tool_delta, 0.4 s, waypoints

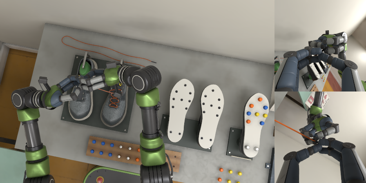R -207 1021 174, -98 10 -15, 1 -80 -61, 0, tips 0 -4 129, 12 4 132, -12 2 131. L -199 1041 168, 91 -5 40, 25 -70 -67, 0, tips 0 4 127, 12 -5 130, -12 -5 130. Base. Camera 1452, -1 99 13, 100 1 0

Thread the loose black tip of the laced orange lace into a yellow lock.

R501500501500500500500t500504498i500496497m500497498 L501502502500500500507t500511504i500495501m500494501 B500500500
